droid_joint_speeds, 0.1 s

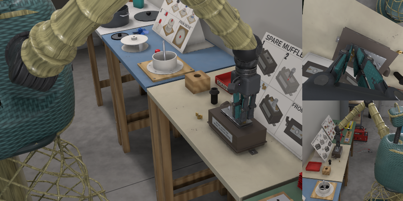R joints 147 39 6 111 -53 -46 17, 667 -421 119, 0 0 -100, -13 99 0, 17. Torso joints 661. Base. Camera 45 -1318 812, 28 82 -50, 93 -36 -7

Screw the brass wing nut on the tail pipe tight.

[-0.13, 0.32, 0.34, -0.07, -0.36, -0.35, -1.85, 0.85, 0.008, 0.000, 0.000, 0.00]
